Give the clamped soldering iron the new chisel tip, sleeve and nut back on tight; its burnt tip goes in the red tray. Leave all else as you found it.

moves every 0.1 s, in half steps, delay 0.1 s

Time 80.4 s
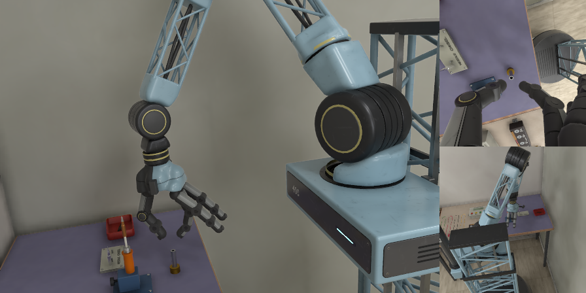C517 R460623480507600499599493486025t500475676i530625657m500523678r470625657e512455501

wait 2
R500506500
R499516497
R500532496
R499542495
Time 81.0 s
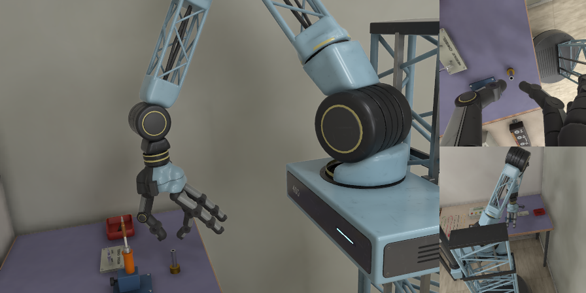C517 R460624480507600499599493486025t500475676i530625657m500523678r470625657e510456502

R499548497
R500546500
R500536500
R500522500
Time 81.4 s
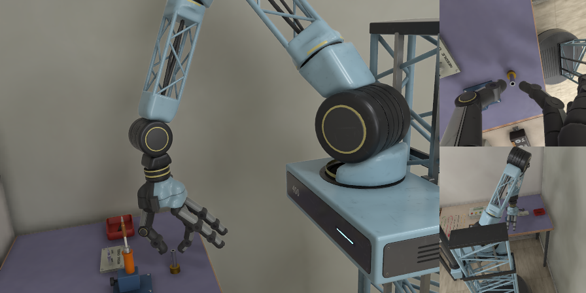C517 R460634479507600499599493487025t500475676i530625657m500523678r470625657e502461503

hold
R500502500
hold
hold
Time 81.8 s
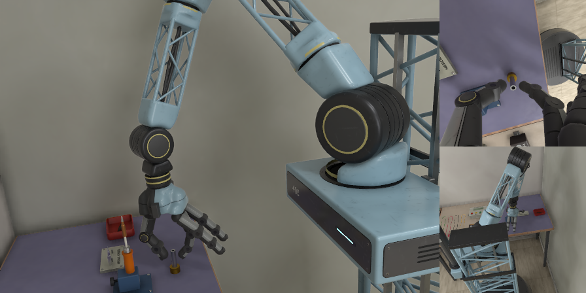C517 R460636479507600499599493486025t500475676i530625657m500523678r470625657e499463502

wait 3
Rt500504500m500496500
R502500501t500506500m500494500
R502500501500502500500
Rt500505500m500494500
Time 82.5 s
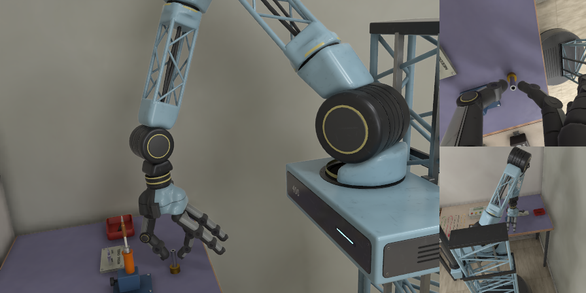C517 R460637479507600499599493486017t500479676i530625657m500519678r470625657e499463502

Rt500505500m500494500
Rt500505500m500494500
Rt500501500m500499500
R500498500t500505498i500498502m500492497r500498502
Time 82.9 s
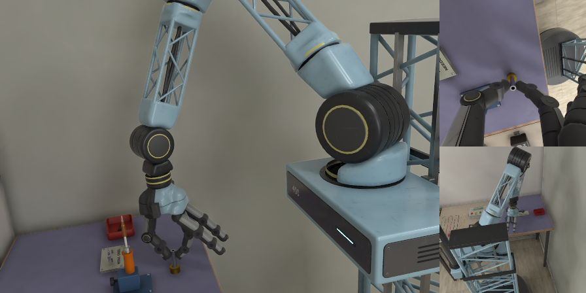C517 R460636479507600499599493486009t500483676i530625657m500515679r470625657e499463502

R500490500500498500500t500509496i500494505m500485493r500494505
R500480500500496500500t500512494i500493506m500480490r500493506
R498464499500492500500i500492506m500481491r500492506
R498450496500490500500t500512495i500492506m500481492r500492506
